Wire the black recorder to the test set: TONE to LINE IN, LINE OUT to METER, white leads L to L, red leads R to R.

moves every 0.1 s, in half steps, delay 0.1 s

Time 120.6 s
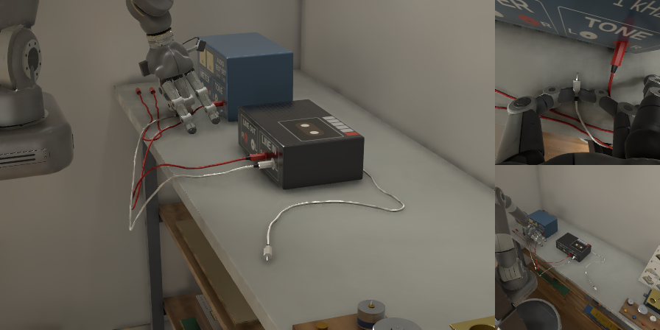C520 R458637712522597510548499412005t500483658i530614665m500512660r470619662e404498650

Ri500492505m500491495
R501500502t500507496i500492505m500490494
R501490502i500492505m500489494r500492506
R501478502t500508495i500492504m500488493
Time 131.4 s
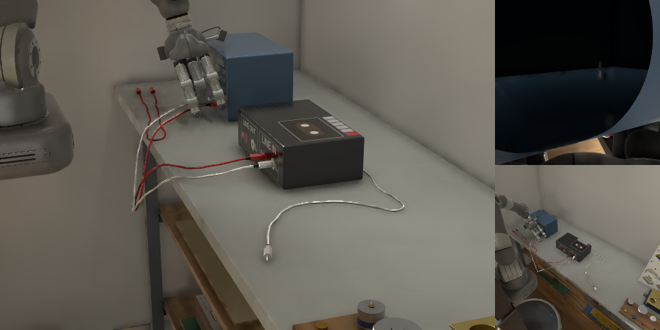C520 R470632717526595485520480404005t500483657i530595676m500512659r470595676e398510666

R511498503500502500500
R508498503
R508498503
R510496502502502499500
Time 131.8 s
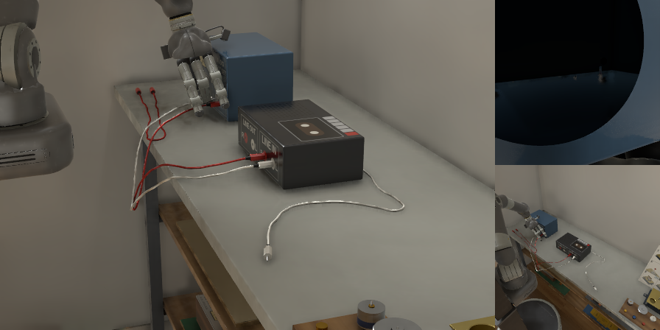C520 R471632717526595485520479404005t500483657i530595676m500512659r470595676e399511666

hold
R507498501499502498500
R504498500
hold
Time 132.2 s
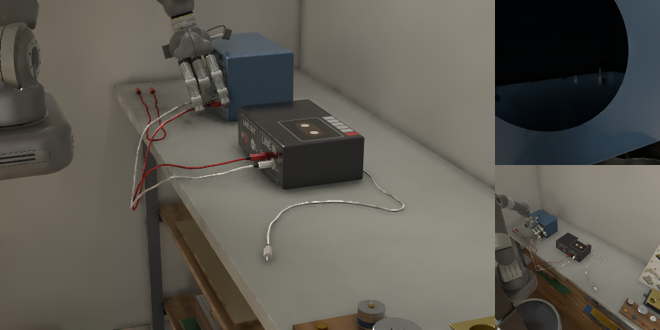C520 R472632718526595484518479404005t500483657i530595676m500511659r470595676e399511667

hold
Rt500505497m500493496
R499500498t500500499m500499500
Rt500498500m500501500
Rt500497500m500502500
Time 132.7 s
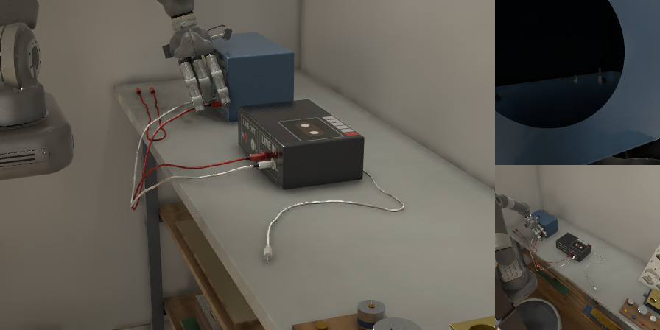C520 R472631717526595484518479404007t500482657i530595676m500513660r470595676e399511667

R500500500t500497500m500503499
hold
R497500499t500499500
R492500497501498502500t500501500i500514492m500502500r500514492
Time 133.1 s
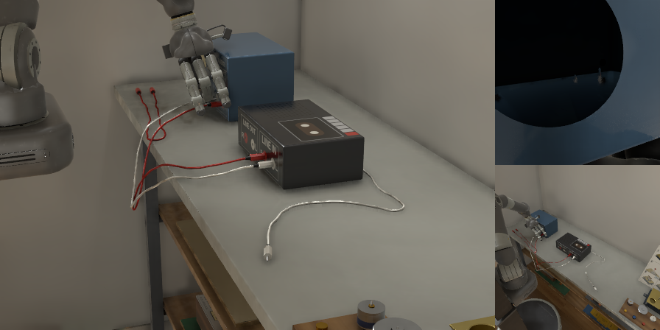C520 R472631718526595484518479404012t500479657i530595676m500515659r470595676e399511667

R487500496501496502500i500517491m500502501r500520489
R485502492500496500500t500505501i500527482m500497501r500527482
R486502494500496500500t500505501
R492500497t500505500m500495500
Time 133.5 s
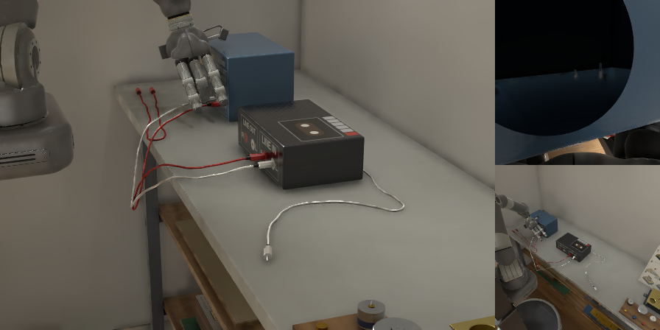C520 R469632716526595485521480404010t500482658i530617663m500515660r470618663e398509665

R497498499500498500500t500505500m500495500
R499500498t500504500m500495500
Rt500499499m500499499
Rt500504497i500497502m500493496r500498502
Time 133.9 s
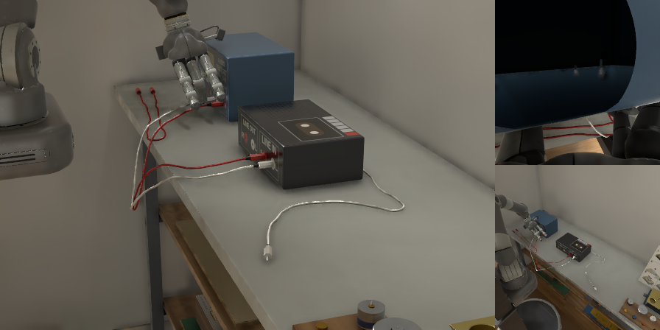C520 R469632716526595486522480405003t500485659i530624657m500511661r470624657e398509665

Rt500508495i500493506m500488493r500493506
Rt500510495i500493506m500485492
Ri500492506r500492506
Rt500510494i500492506r500492506
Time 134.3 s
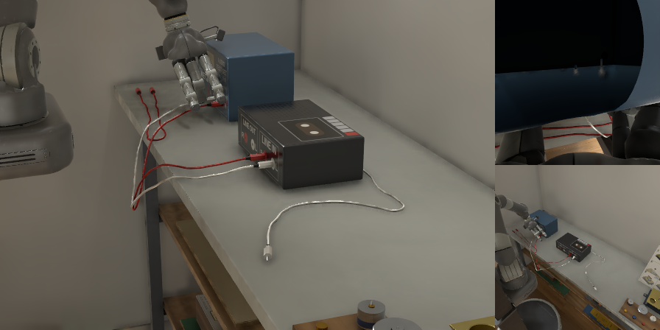C520 R468632716526595486522480405000t500485659i530618662m500508659r470618662e398509665

Ri500492506r500492506
Ri500492505r500492505
R502498499i500492505m500487493r500492505
R502494499i500492505r500492505
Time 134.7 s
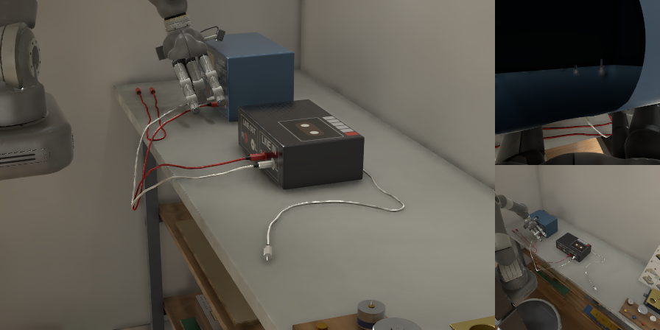C520 R468632716526595486522480405000t500485659i530607670m500508659r470607670e398509665

R504494500497500499500i500492505r500492505
R510496502495500498500t500511494i500492504r500492504
R511498503488502495500
R511496503482502491500
